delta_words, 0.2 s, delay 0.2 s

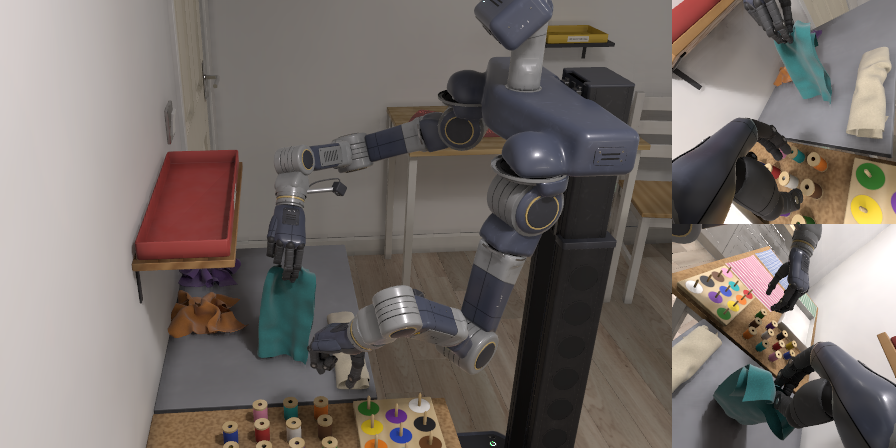R -95 740 1262, -16 98 -8, 9 -7 -99, 0, tips 17 43 122, 23 59 125, 7 55 124, -10 43 56, -22 42 51. L 5 801 1011, -7 100 6, 76 10 -64, 44, tips 15 -17 124, 24 -77 125, 7 -77 125, -10 -40 66, -21 -39 59. Base. Camera 942, 0 44 90, 100 0 0

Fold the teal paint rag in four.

R up 28 near 3 tipaway 0t500514494i499490497m499492496r500500500l501500500 L right 0 open 1t500501500i500501500m500501500r500500500l500500500 B500500500
